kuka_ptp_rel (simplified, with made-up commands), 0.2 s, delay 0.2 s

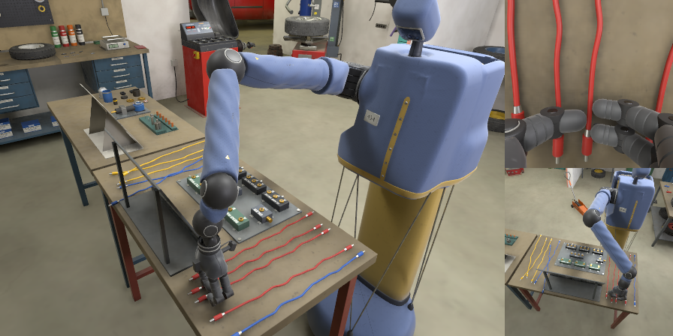R joints 105 8 -127 78 -58 21 72, 884 7 5, 0 0 -100, 2 100 0, 5, tips 0 -14 159, 15 13 160, -15 13 160. Torso joints 690. Base. Camera 1208 610 830, -52 -68 -51, -80 61 1

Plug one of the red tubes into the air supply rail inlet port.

GRIP(0.0)
SET_thumb({thumb_x 0.0, thumb_y 1.6, thumb_z 0.3})
SET_index({index_x 0.0, index_y -3.0, index_z 0.1})
SET_middle({middle_x 0.0, middle_y 2.2, middle_z 0.1})
